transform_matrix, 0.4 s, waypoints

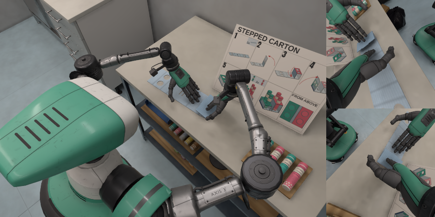R 561 -169 61, -3 -49 -87, 7 87 -49, 62, tips 90 72 73, 27 144 97, 5 155 100, -18 145 98, -39 124 84. L 567 106 15, 0 26 -96, -6 96 26, 63, tips 90 -72 73, 27 -143 97, 5 -157 98, -18 -147 96, -39 -125 83. Base. Camera 59 -368 878, 37 44 -82, 65 -75 -10
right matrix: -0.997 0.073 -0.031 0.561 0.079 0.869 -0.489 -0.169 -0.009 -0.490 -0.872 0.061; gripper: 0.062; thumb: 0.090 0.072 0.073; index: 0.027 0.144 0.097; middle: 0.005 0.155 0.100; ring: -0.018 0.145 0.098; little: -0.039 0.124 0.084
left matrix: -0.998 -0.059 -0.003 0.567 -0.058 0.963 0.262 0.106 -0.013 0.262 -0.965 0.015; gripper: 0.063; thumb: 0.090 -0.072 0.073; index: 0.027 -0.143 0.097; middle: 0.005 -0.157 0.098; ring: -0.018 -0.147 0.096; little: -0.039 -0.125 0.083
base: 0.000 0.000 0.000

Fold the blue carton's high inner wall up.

right matrix: -0.997 0.070 -0.035 0.561 0.078 0.865 -0.496 -0.197 -0.005 -0.497 -0.868 0.093; gripper: 0.066; thumb: 0.091 0.072 0.072; index: 0.027 0.146 0.094; middle: 0.004 0.163 0.088; ring: -0.018 0.147 0.095; little: -0.039 0.125 0.083
left matrix: -0.998 -0.051 -0.022 0.565 -0.056 0.943 0.330 0.110 0.004 0.330 -0.944 0.005; gripper: 0.049; index: 0.027 -0.144 0.096; middle: 0.004 -0.143 0.113; ring: -0.018 -0.147 0.095
